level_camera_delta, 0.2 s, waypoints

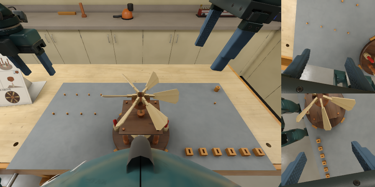R 146 125 241, -15 99 0, 0 0 100, 90. L -329 232 316, 0 100 0, 100 0 -1, 70. Base. Head 0 47. Camera 523, 0 73 68, 100 0 0

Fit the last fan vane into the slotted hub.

R523495500500500502500 L500501500500500500500
